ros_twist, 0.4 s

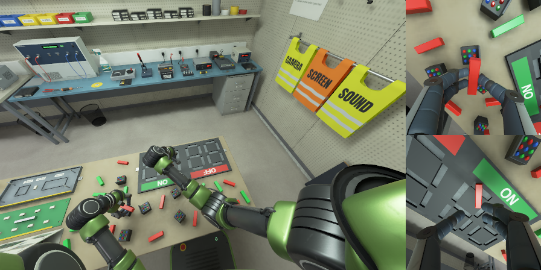R 535 99 893, 11 3 -99, -76 65 -7, 30, tips 0 -24 145, 12 23 146, -12 23 147. L 339 332 875, 0 0 -100, 88 -48 0, 13, tips 0 15 145, 12 -15 146, -12 -15 146. Base. Camera 109 -13 1626, 64 -12 -76, -19 -98 0

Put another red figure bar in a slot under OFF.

right_twist: {linear: {x: 0.000, y: -0.002, z: -0.019}, angular: {x: 0.09, y: 0.12, z: -0.24}}
right_gripper: {position: 0.029}
right_thumb: {thumb_x: 0.000, thumb_y: 0.000, thumb_z: 0.000}
right_index: {index_x: 0.000, index_y: 0.000, index_z: 0.000}
right_middle: {middle_x: 0.000, middle_y: 0.000, middle_z: 0.000}
left_twist: {linear: {x: 0.000, y: 0.000, z: 0.000}, angular: {x: 0.00, y: 0.00, z: 0.00}}
left_gripper: {position: 0.000}
left_thumb: {thumb_x: 0.000, thumb_y: 0.000, thumb_z: 0.000}
left_index: {index_x: 0.000, index_y: 0.000, index_z: 0.000}
left_middle: {middle_x: 0.000, middle_y: 0.000, middle_z: 0.000}
cmd_vel: {linear: {x: 0.000, y: 0.000}, angular: {z: 0.000}}
